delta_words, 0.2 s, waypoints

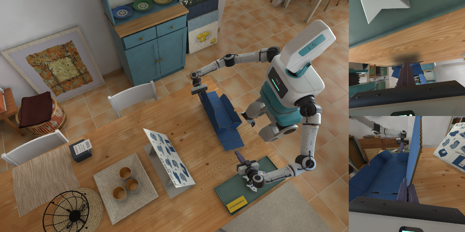R 222 1358 883, 31 37 -87, -95 14 -28, 3. L 415 1369 499, -23 47 85, -96 0 -26, 0. Base. Camera 1429, -1 86 50, 100 1 0

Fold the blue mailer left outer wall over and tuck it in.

R left 1 down 1 tipaway 0 close 3 L left 5 down 34 away 20 tipaway 0 B500500500
